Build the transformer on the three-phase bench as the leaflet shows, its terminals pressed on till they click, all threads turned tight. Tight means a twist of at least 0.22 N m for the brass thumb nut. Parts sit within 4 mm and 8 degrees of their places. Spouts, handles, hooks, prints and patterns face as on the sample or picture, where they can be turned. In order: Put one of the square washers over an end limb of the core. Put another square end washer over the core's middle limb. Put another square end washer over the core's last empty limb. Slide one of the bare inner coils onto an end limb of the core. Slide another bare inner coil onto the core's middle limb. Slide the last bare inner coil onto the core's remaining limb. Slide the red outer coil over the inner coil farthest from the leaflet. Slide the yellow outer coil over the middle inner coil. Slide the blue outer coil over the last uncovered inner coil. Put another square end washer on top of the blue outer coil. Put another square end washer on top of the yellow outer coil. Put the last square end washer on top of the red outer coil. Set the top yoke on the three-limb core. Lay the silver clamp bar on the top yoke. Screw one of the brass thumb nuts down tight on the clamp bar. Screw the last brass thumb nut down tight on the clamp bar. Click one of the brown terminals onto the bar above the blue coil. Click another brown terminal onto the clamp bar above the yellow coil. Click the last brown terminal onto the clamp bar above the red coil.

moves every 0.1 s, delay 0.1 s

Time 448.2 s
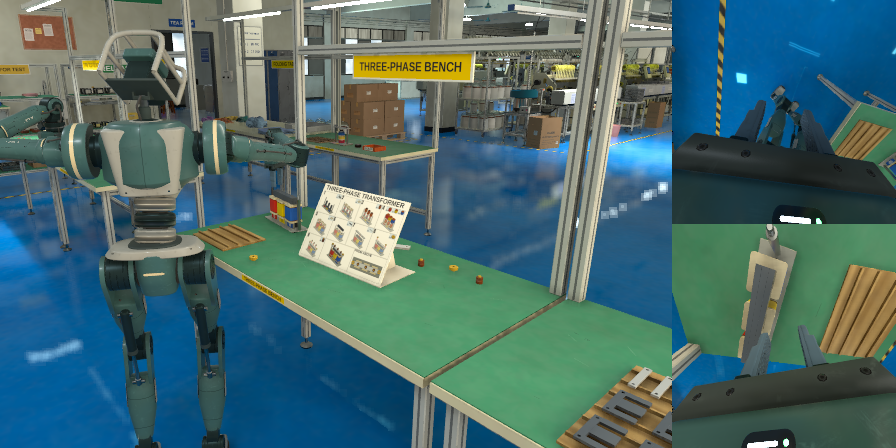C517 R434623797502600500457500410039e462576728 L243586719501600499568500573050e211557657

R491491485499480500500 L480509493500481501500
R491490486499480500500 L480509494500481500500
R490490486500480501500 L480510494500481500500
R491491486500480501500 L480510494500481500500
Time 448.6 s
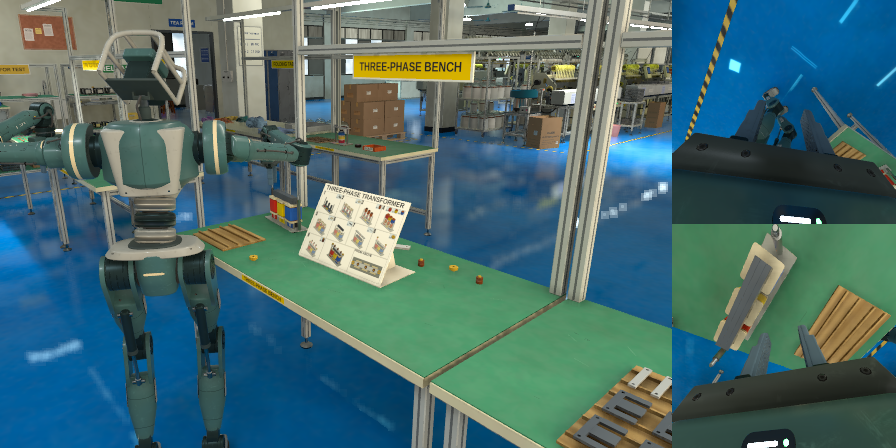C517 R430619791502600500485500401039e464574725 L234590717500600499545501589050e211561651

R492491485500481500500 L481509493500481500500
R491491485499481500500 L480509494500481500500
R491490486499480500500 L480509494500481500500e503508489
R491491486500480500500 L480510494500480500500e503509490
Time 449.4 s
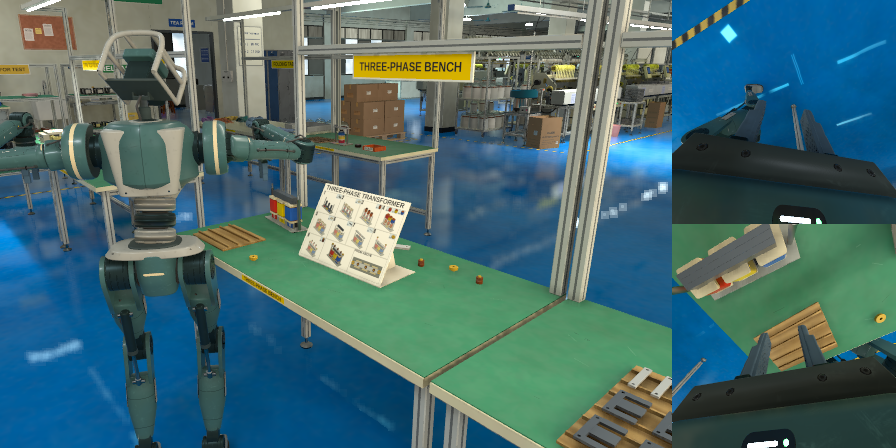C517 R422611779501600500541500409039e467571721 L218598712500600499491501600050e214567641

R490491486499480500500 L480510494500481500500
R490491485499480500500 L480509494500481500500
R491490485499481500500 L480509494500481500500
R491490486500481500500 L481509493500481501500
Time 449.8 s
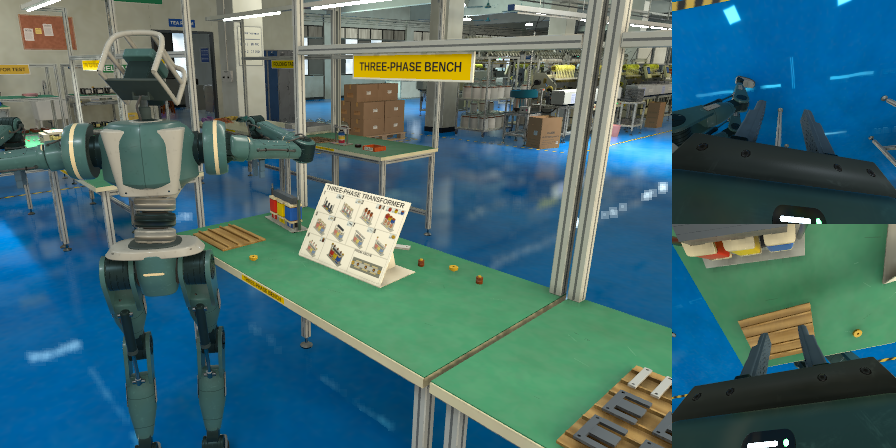C517 R418607773501600500566499425039e468570720 L209602709500600499464501593050e215569638

R491490486500480500500 L480510493500481501500
R491491486500480500500 L480510494500481500500e502505496
R491491486499481500500 L480509494500481500500
R491491485499480500500 L480509494500480500500
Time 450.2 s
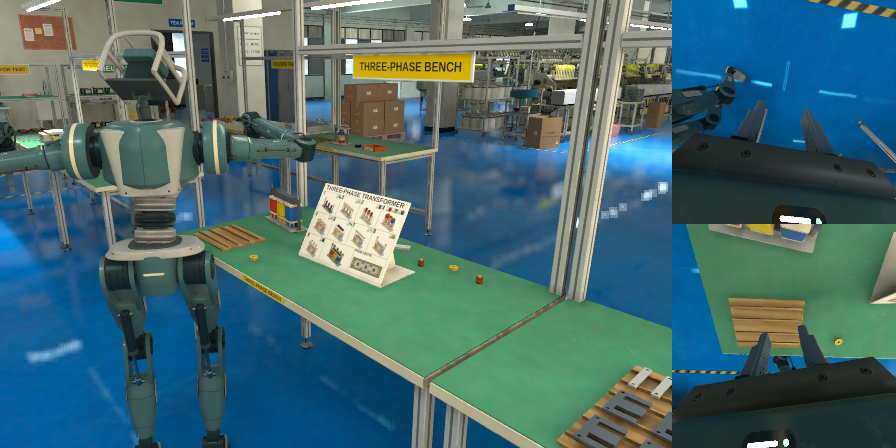C517 R414602767501600501584499446039e468569720 L201606706500600499439501580050e216570636

R491491485500480501500 L480510494500480500500
R491490486500480501500 L480510494500481500500
R491490486500481500500 L480510494500481501500
R491491486500480500500e499494502 L481509494500481501500
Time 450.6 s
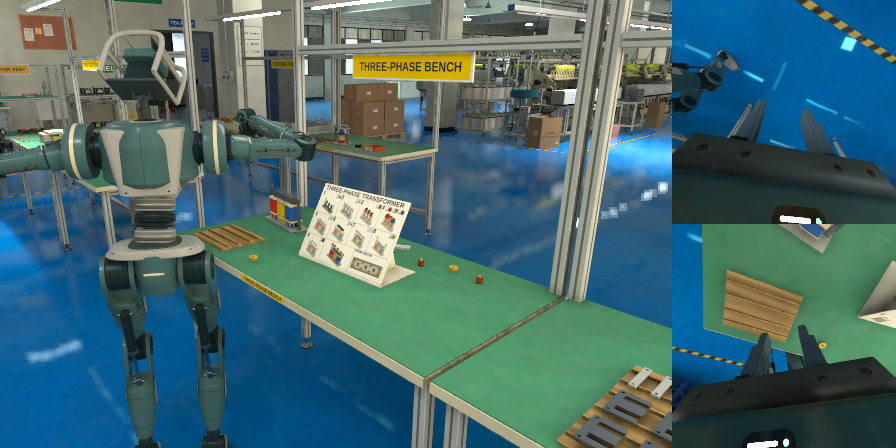C517 R410598761501600501596500473039e468568720 L192610704501600499419501559050e216570635

R491491486500480500500e498494503 L481509494500481500500
R491491486499481500500 L480509493500481500500
R492491486499482500500 L480510494500481500500e500502501
R494493489500485500500e499495503 L480510494500481501500e500502502
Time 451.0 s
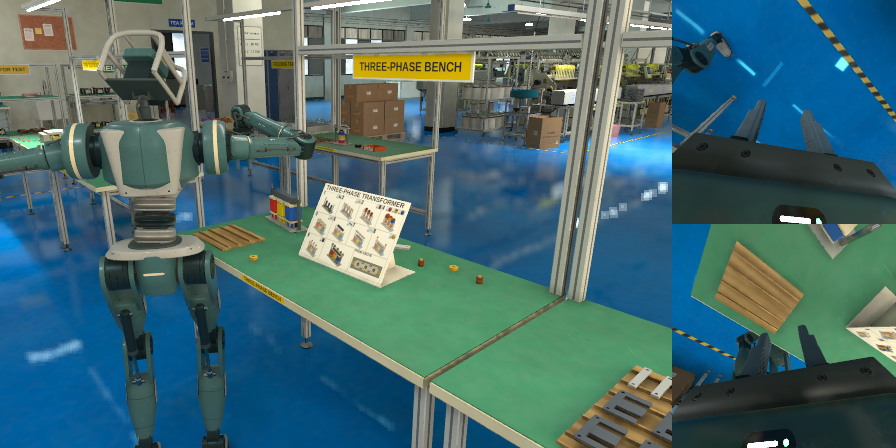C517 R406594755501600501600499501039e468567721 L184614701500600499406501534050e216570635

R495495493500490500500e500494501 L480509494500481501500e499501503
R498498496500495500500 L480509494500481500500
L480509494500481500500
R500500500 L481510493500481500500
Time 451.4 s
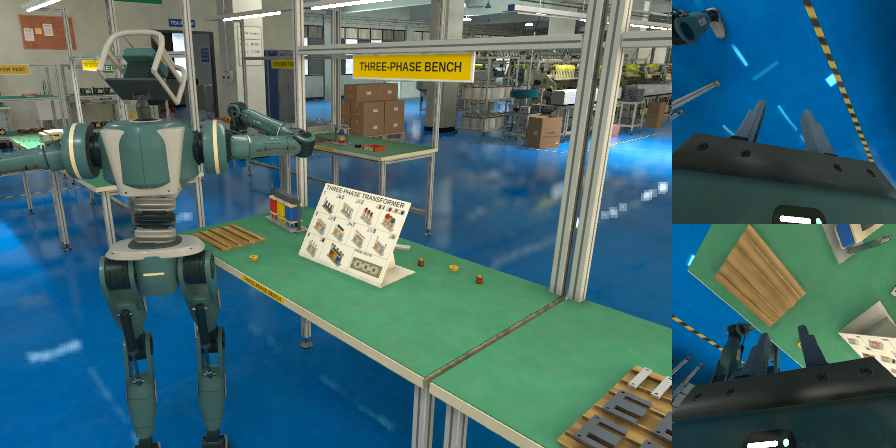C517 R404592751501600501599499517039e468565722 L176618699500600499400500507050e216570636

L481510494500481501500
L480509494500481501500
L480509494500481500500
L480509494500481500500
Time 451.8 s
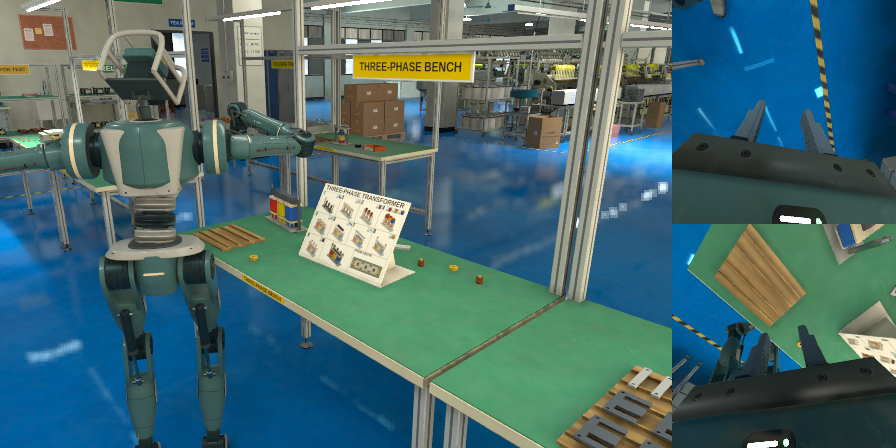C517 R404592751501600501598499517039e468565722 L167622696500600499402500479050e215568638

L481509494500482501500
L486507495500486501500
L491504497500491500500
L495502499500496500500
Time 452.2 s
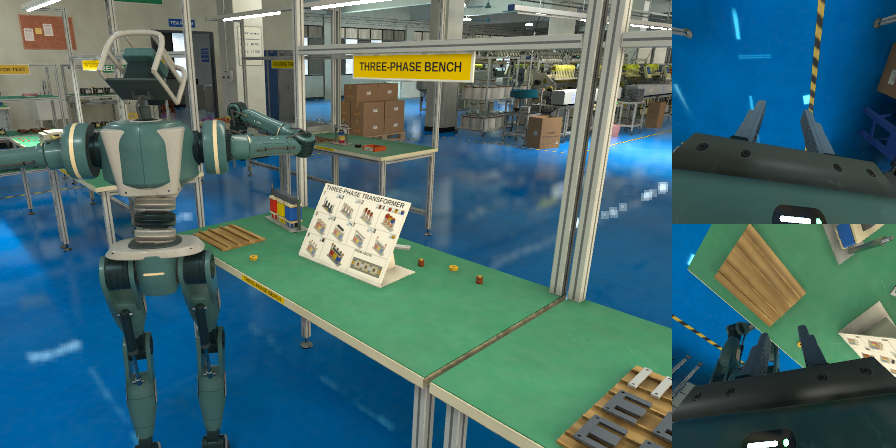C517 R404592751501600501599499517039e468565722 L160626694500600499410499456050e213567642

hold
hold
L500500500500500500500
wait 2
B499500496
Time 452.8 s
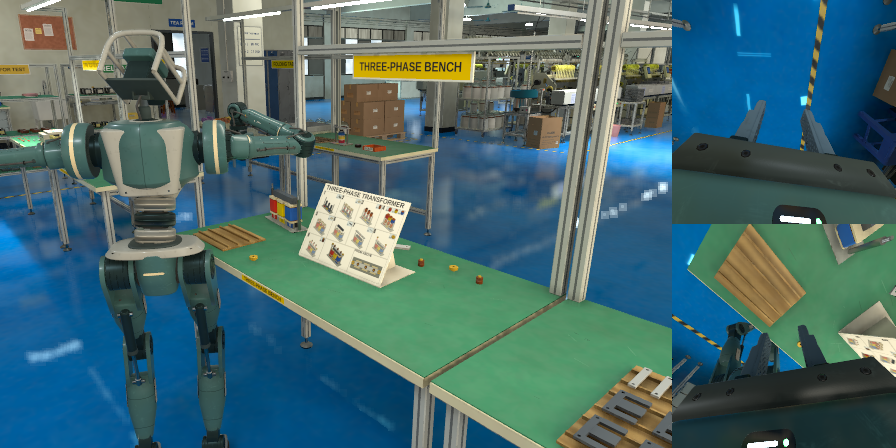C517 R404592751501600501599499517039e468565722 L159626693500600499412499452050e213566643

B498500488
B497499479
B496499471
B494499463
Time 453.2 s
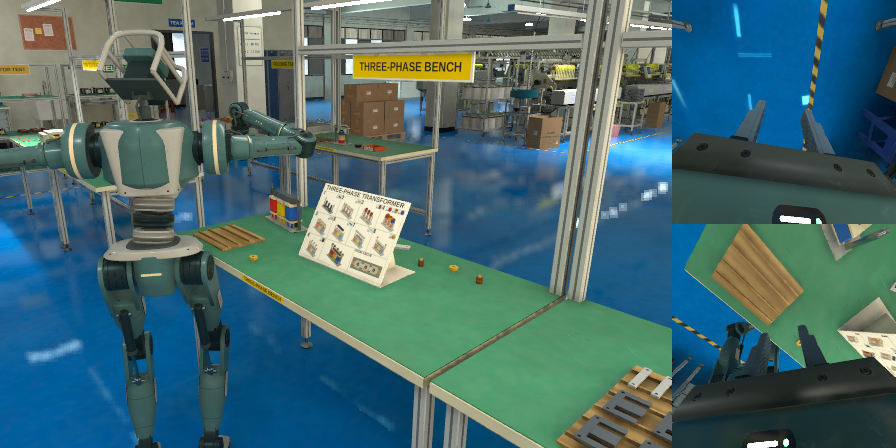C517 R407592749501600501599499514039e470565718 L160626698500600499411500455050e213566646

B493499454
B492499447
B491499440
B490499435
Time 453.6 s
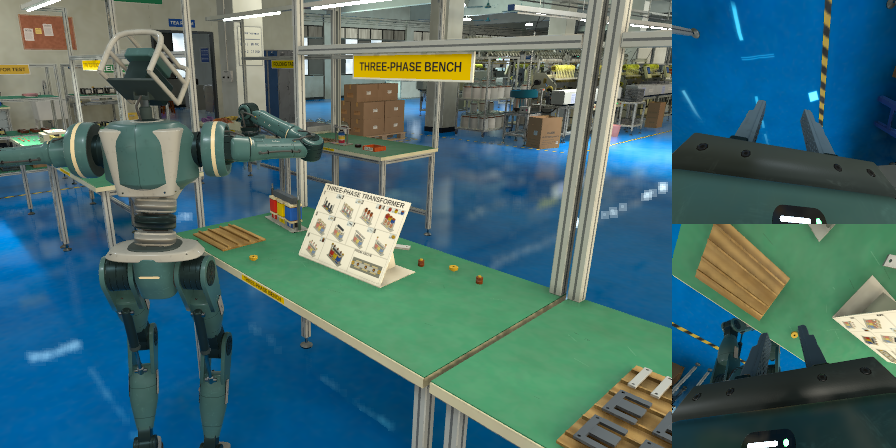C517 R419592738501600501600499501039e477565699 L167626719500600499406500467050e213566661

B489499429
B488499425
B488499421
B488498418
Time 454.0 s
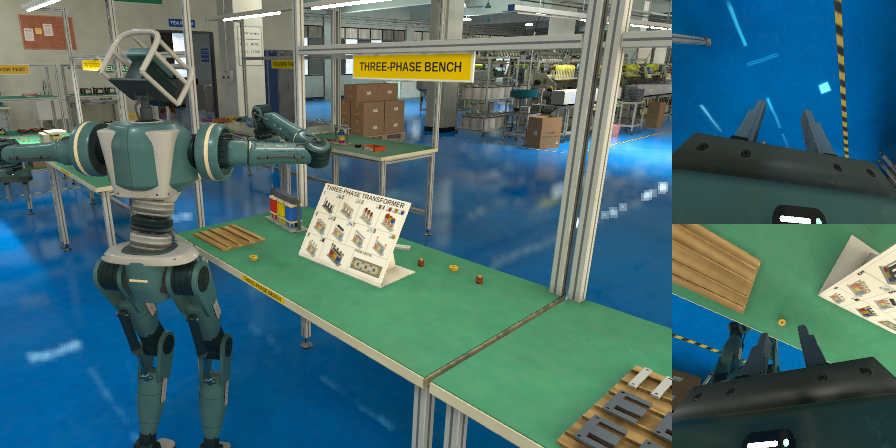C517 R434592717501600501598499481039e483565667 L184626750500600499401499486050e217566683

B488498415
B487499415
B487499415
B487499415
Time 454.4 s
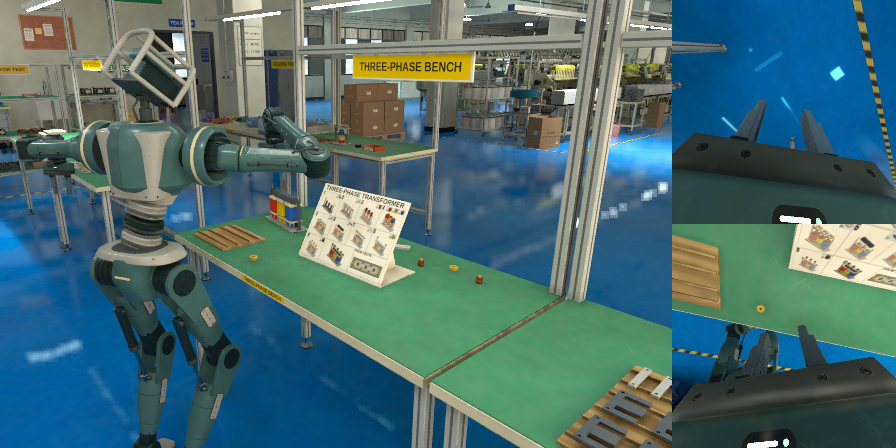C517 R447592689501600500591499458039e482565629 L212626782499600499401499511050e228566709

B487499416
B487499418
B488498421
B489498426
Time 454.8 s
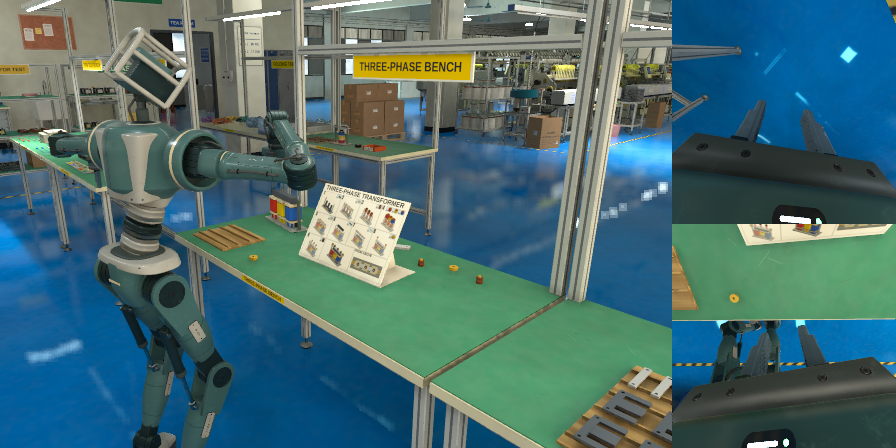C517 R452592659501600500578499437039e472565592 L247626805499600499406499535050e245566731

B490499431
B491499437
B491499443
B492499450
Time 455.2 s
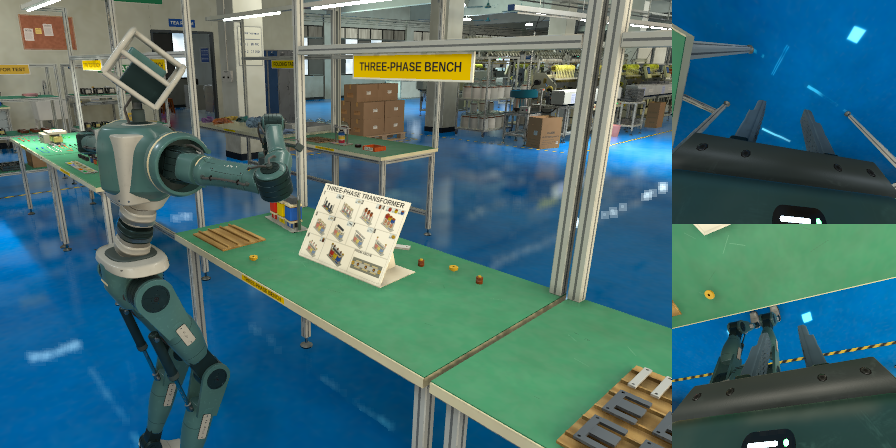C517 R451592633501600500563499423039e456565563 L280626818499600499415499553050e263566746

B493499457
B495499465
L500500500 B496500474
B498500482
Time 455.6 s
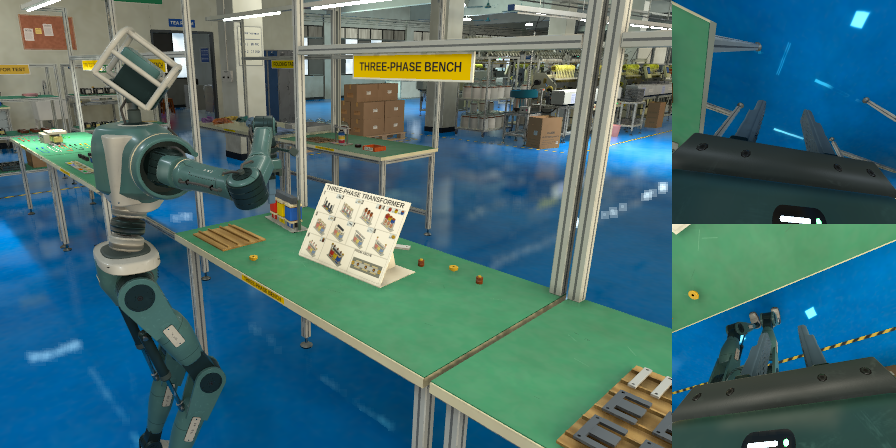C517 R447592617501600500553499415039e444565547 L301626823499600500423499564050e275566754

B499500490
B500500495
B501500492
B503501483
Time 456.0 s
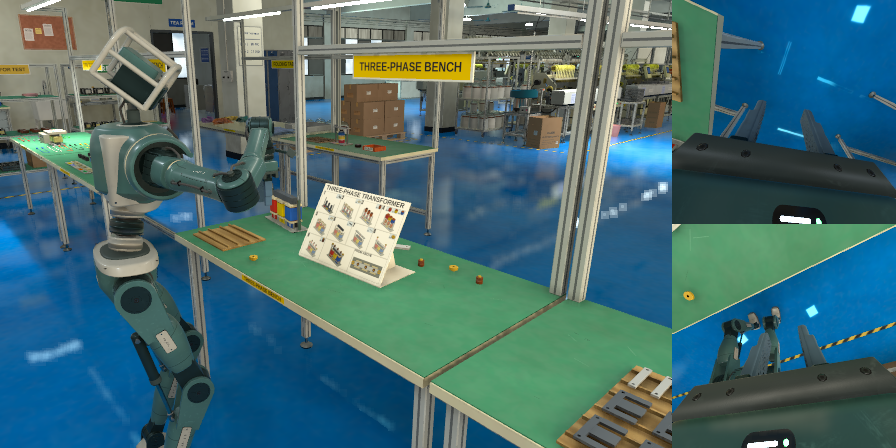C517 R446592613501600500550499413039e440565543 L308626824499600500425499566050e279566755

B505502473
B507502465
B509502457
B510503449
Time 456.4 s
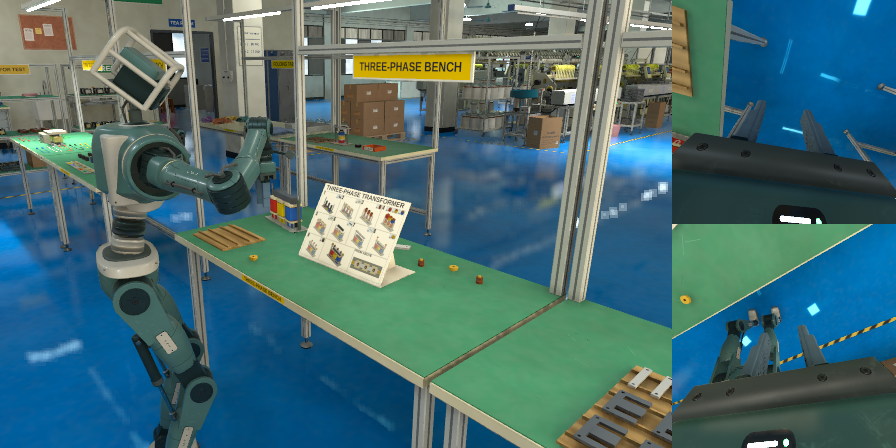C517 R445592607501600500543499410039e434565538 L322626827499600500430500571050e289566761

B511504442
B512504436
B513503430
B514503425
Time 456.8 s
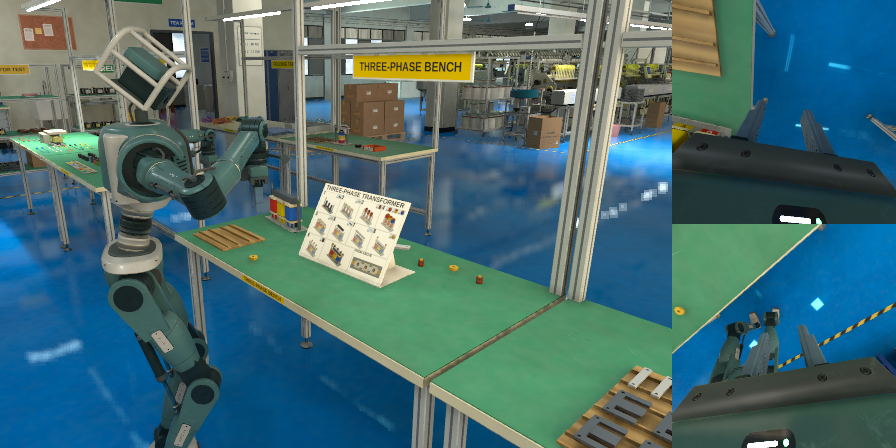C517 R443592594501600499528499404039e421565527 L357626831499600500443500582050e313566771

B515504421
B516505419
B517504416
B517504415
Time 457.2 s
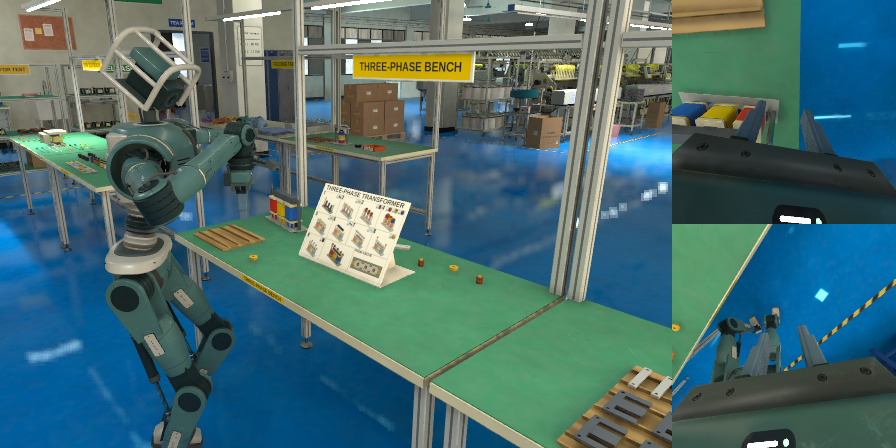C517 R435592576501600499506499400039e399565516 L406626826499600500463499593050e349566778

B517504414
B516504415
B516504417
B515504419
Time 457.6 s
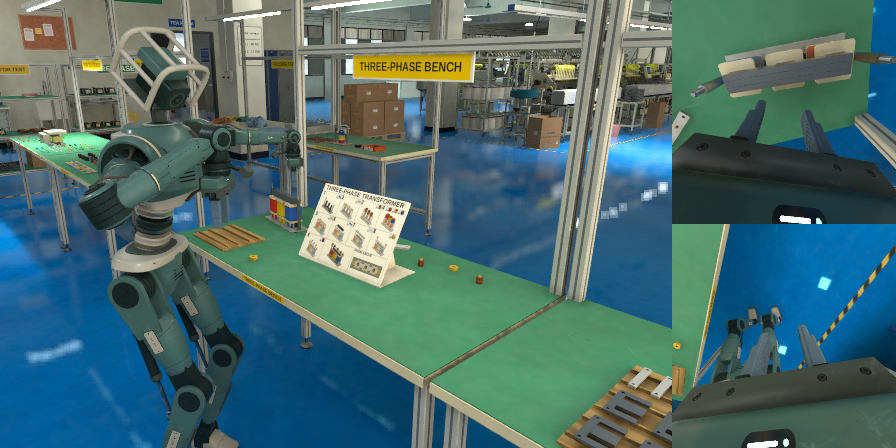C517 R423592559501600499481499402039e373565510 L456626809499600500487499599050e390566776

B515504423
B514504427
B513504432
B512503438
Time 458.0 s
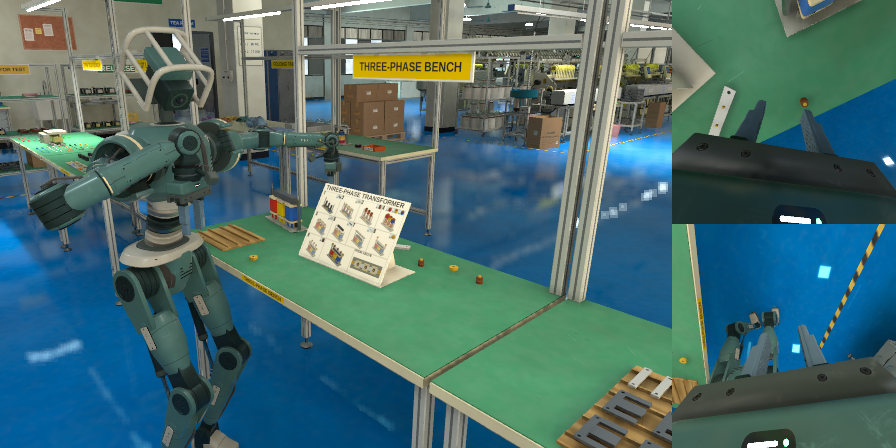C517 R408592547500600499459499409039e349565510 L497626783499600501509499600050e425566766

B510503445
B509503453
B507502460
B506502469
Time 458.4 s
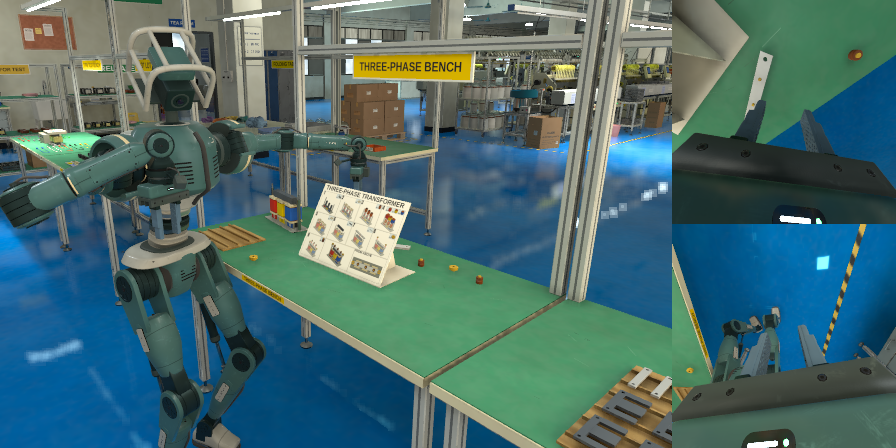C517 R396592540500600499445499417039e331565514 L523626758499600501526499597050e448566753

B504501477
B503501486
hold
hold
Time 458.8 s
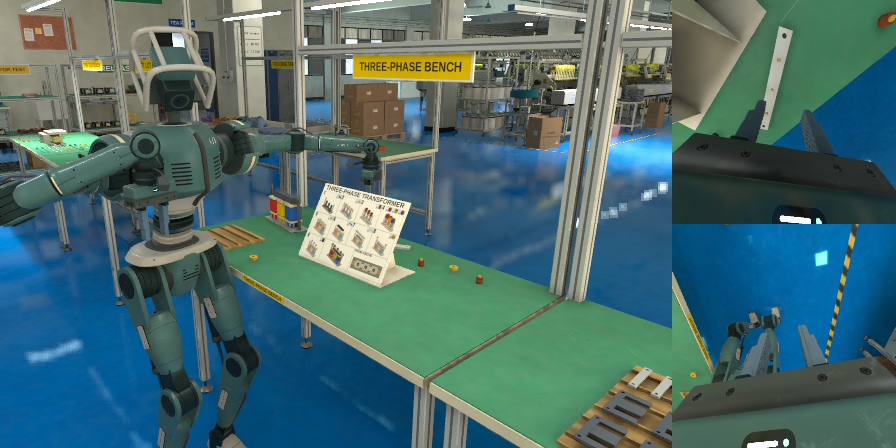C517 R390592537500600499439499421039e324565517 L532626746499600501533499595050e458566747

hold
hold
hold
L501507498
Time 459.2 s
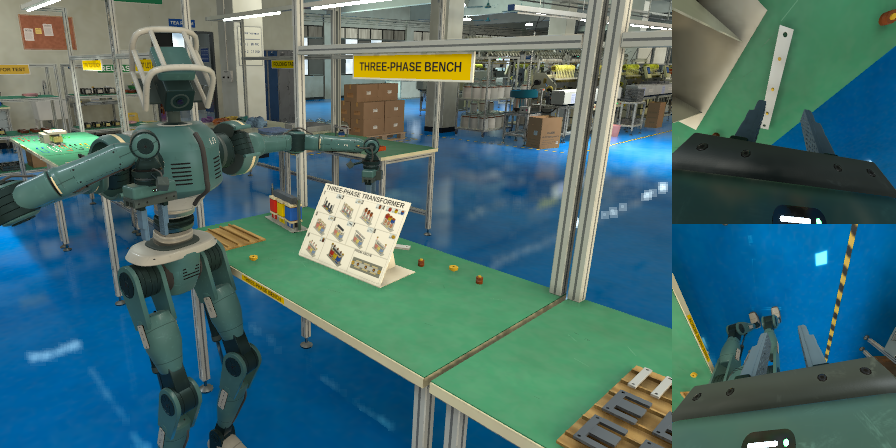C517 R390592538500600499439499421039e324565517 L532626746499600501533499595050e458566747

L502515497
L504527494500501500500
L505537491
L506544490500502500500
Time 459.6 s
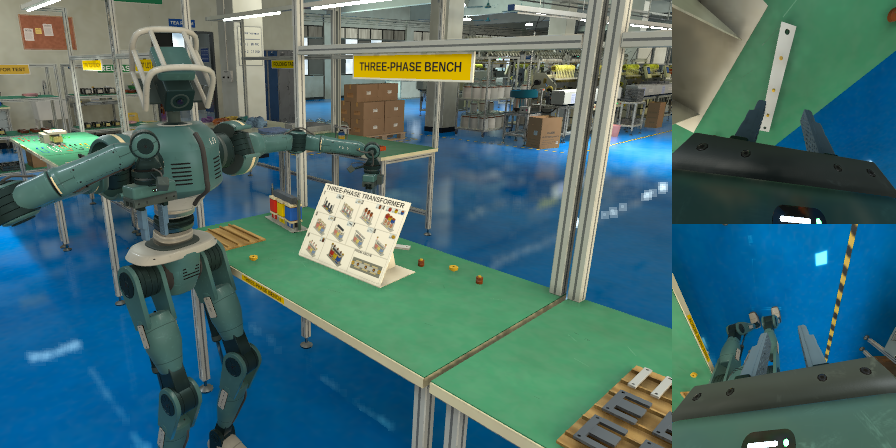C517 R390592538500600499439499421039e324565517 L533632745499600501533500594050e460566746

L506545490
L506545490
L506542490500501499500
Re500500501 L504533492e516509484
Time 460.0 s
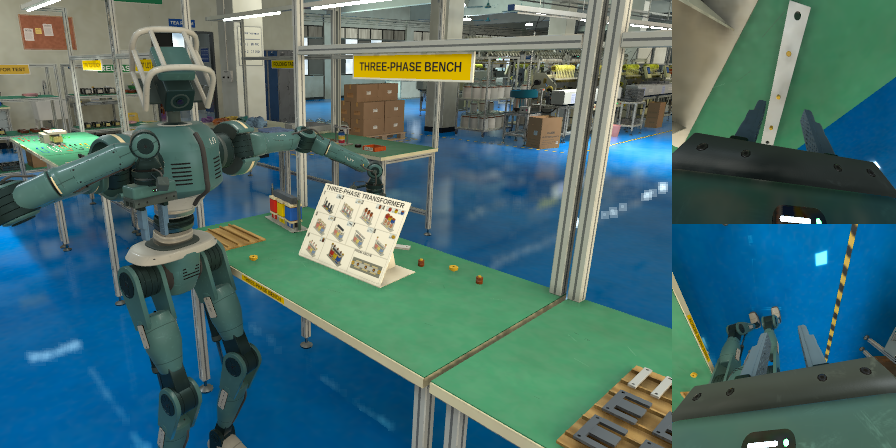C517 R390592538500600499439499421039e324565517 L535651740499600501535500594050e469563739

Re500500501 L503521494500501500500e509510490
L501510498
hold
hold
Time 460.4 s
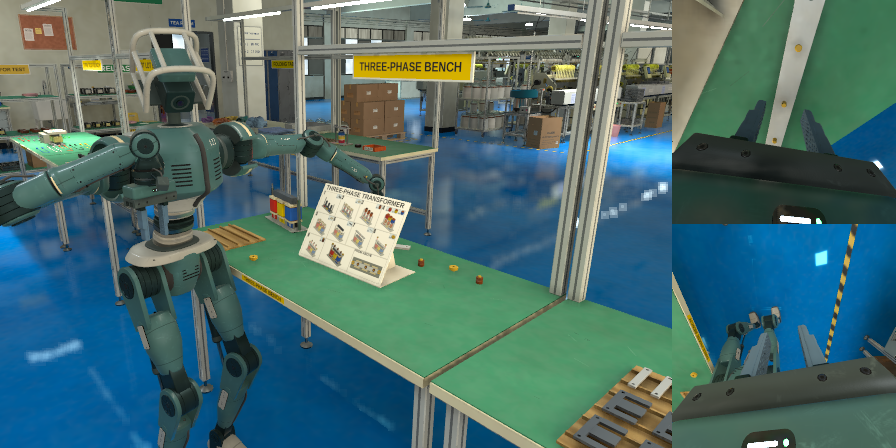C517 R390592538500600499439499421039e324565517 L537661738499600501536500593050e474566733

hold
hold
L500505500
L500512500
L500517500
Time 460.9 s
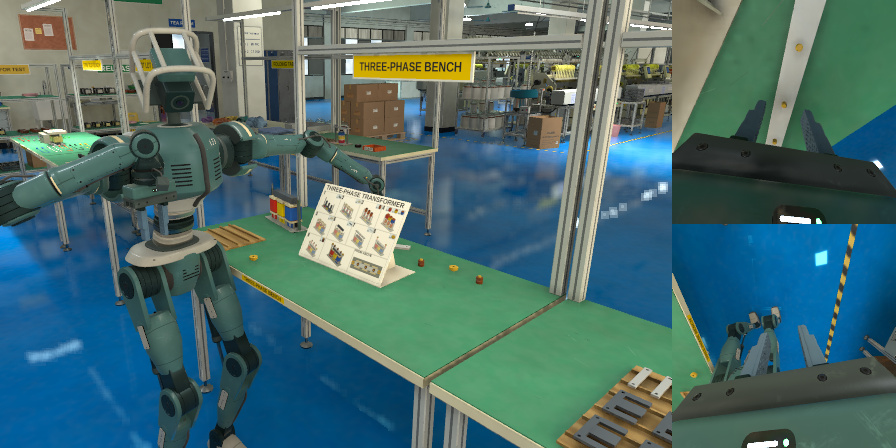C517 R390592538500600499439499421039e324565517 L537663738499600501536499593050e474566733

L501518500
L500515500
L500510500
hold
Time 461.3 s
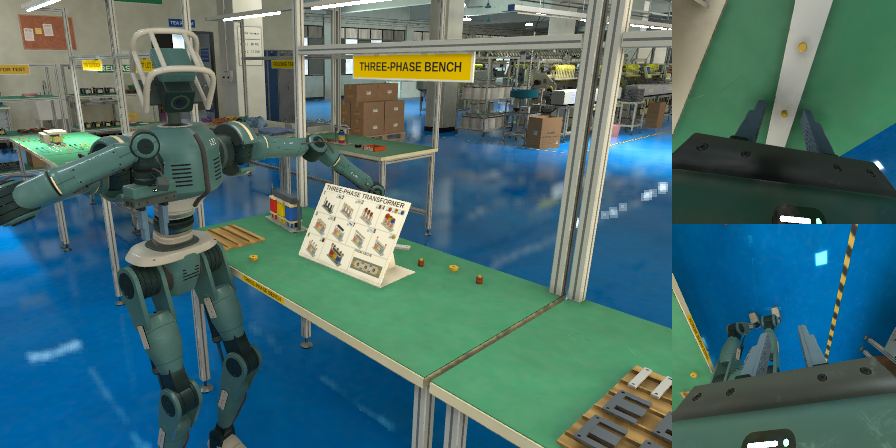C517 R390592538500600499439499421039e324565517 L537669738499600501536499593050e477570729

hold
hold
L500500500499500500460
L500500500499500500460
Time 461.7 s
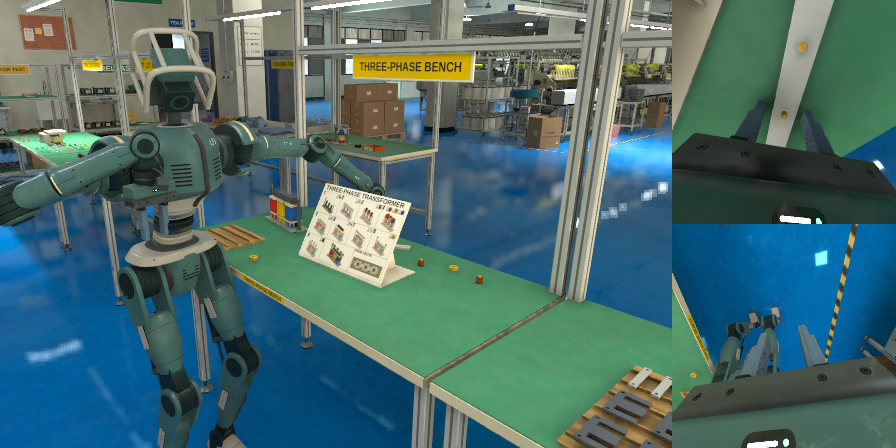C517 R390592538500600499439499421039e324565517 L537670738499600501536500593049e477570728

L500500500500500500460
L500500500500500500465
hold
hold
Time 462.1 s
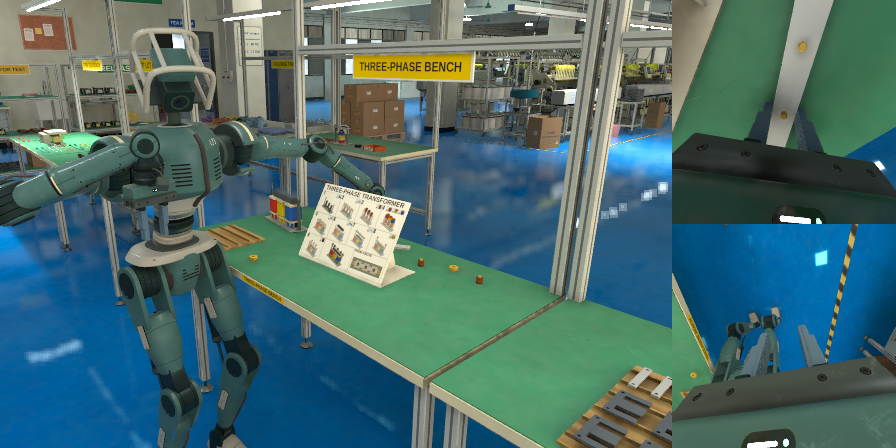C517 R390592538500600499439499421039e324565517 L537670738499600500536500593032e477570728

L500495500500501500500
L500487501
L499474502500504500500
L498462502500510499500
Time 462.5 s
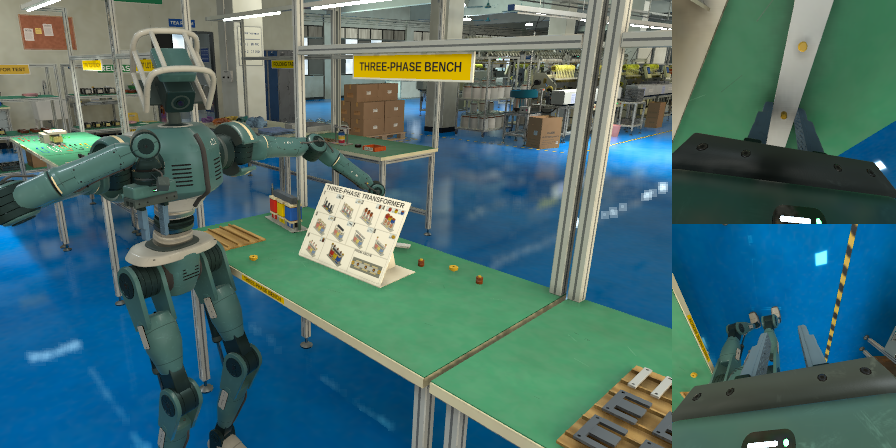C517 R391592538500600499439499421039e324565517 L537667739499600500537500593031e477569730

L497455504500515499500
L496454505500517500500
L495455505500518500500e480494519
L496456505500519500500e482495515
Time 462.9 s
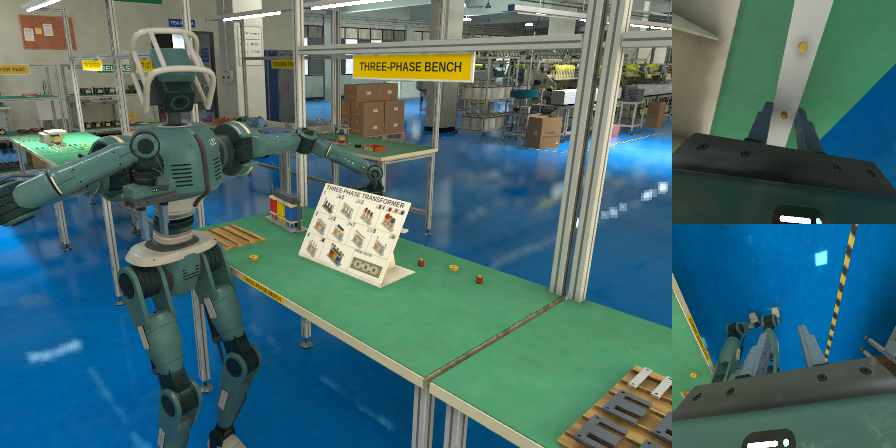C517 R390592538500600499439499421039e324565517 L535649740499600501557500582031e468564739

L496456505500520500500
L496457505500519500500
L496463504500516500500
L497473503500512500500
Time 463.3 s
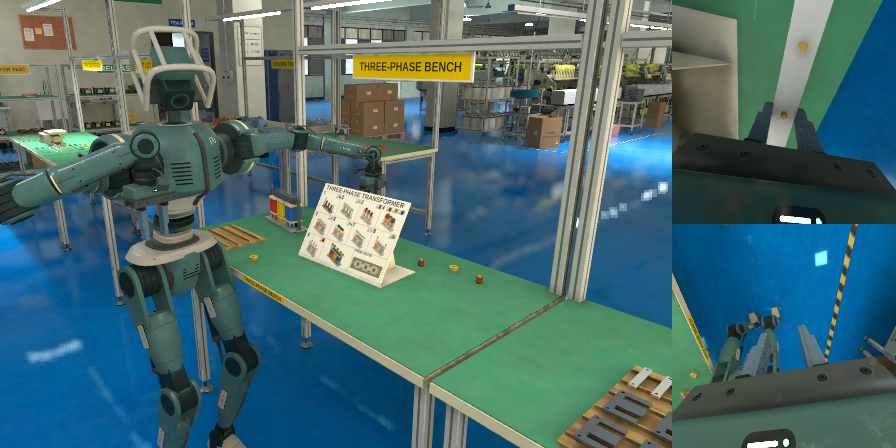C517 R390592538500600499439499421039e323564517 L534631742500600501577500564031e461563745

L498484502500507500500
L500493500500503500500
hold
L500499499
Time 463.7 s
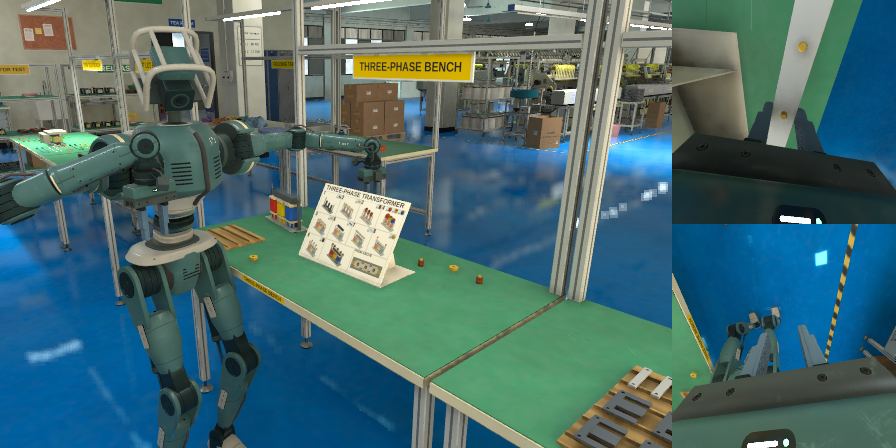C517 R390592538500600499439499421039e323564517 L533625743500600501583500556031e459563746

hold
B498500500
B492500500
B483499499
B474499499
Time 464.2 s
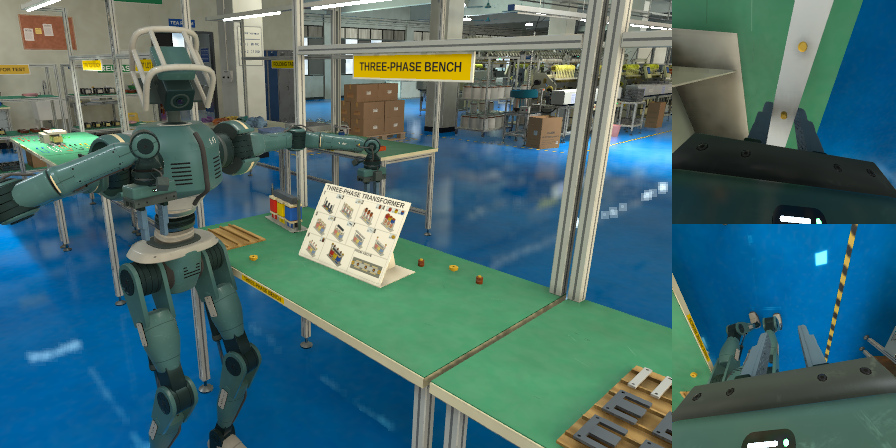C517 R390592538500600499439499421039e322564517 L533625743499600501583500556031e458563747

B466499498
B458499498
B450498497
B444498497
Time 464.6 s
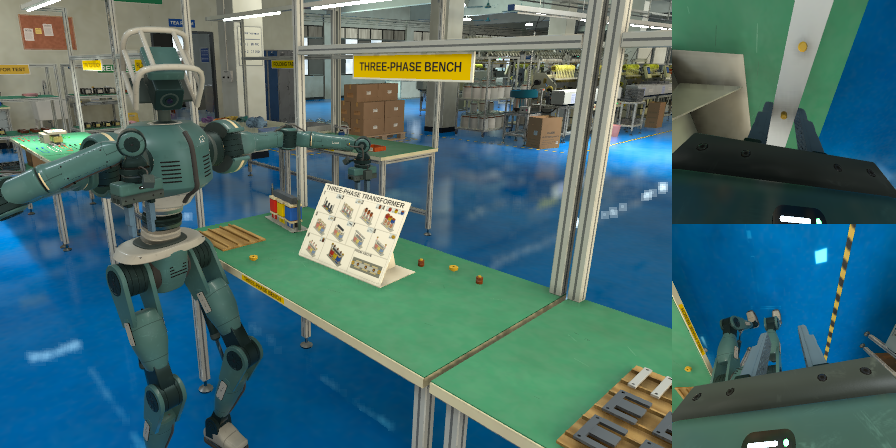C517 R378592546500600499438499421039e311564525 L522625750499600501583500556031e448563754

B438498497
B434498497
B431498496
B429498496
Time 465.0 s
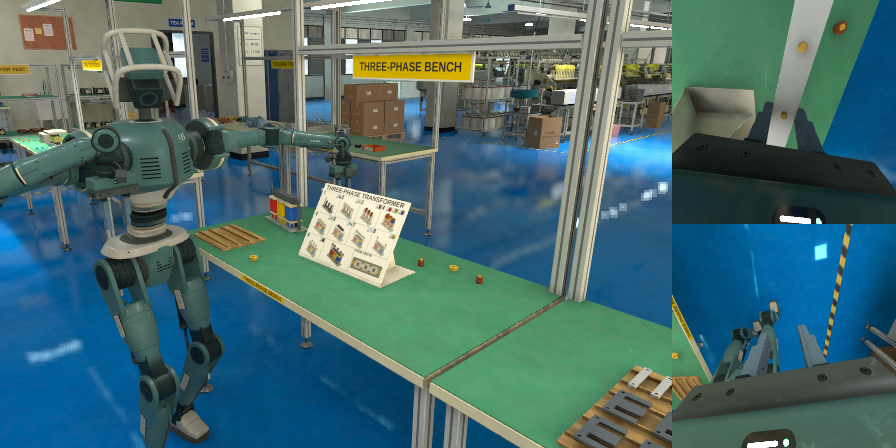C517 R357592561500600499438499422039e289564541 L503625764499600501583500555031e428563768

B427498496
B427498496
B428498496
B431498496
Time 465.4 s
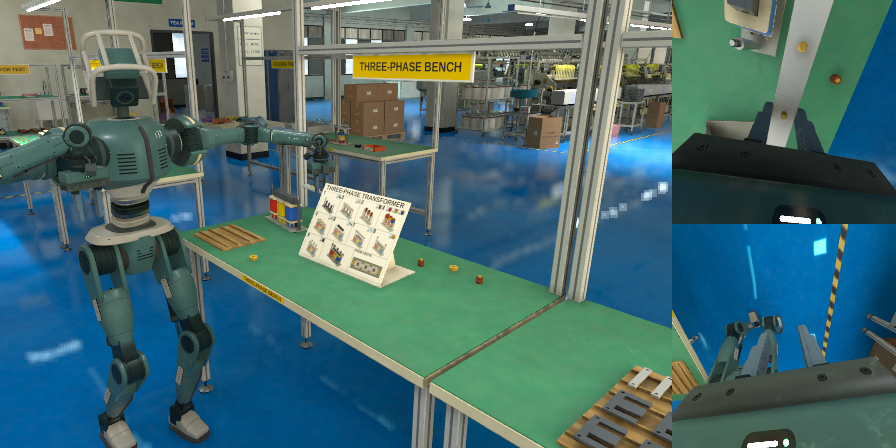C517 R331592579500600499437499422039e264564560 L479625780500600501584500554031e405563786

B435498497
B439498497
B444498497
B450499497
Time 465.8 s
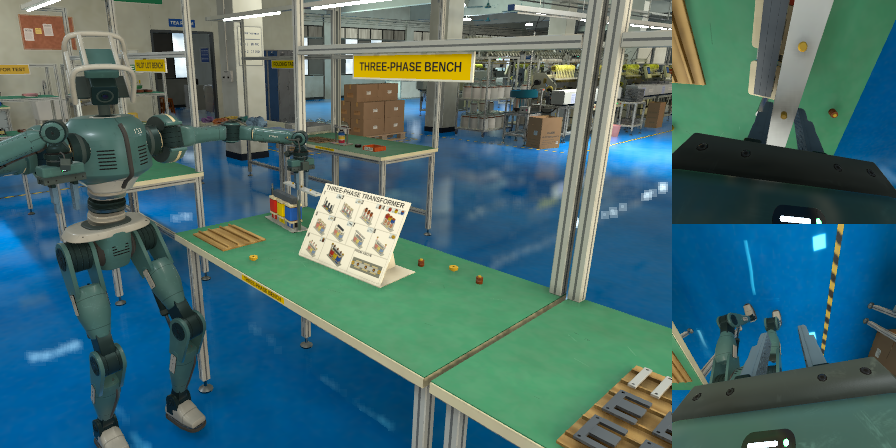C517 R308592596500600499436499423039e240564577 L458625796500600501585500553031e384563802

B457499498
B465499498
B474499498
B483499499
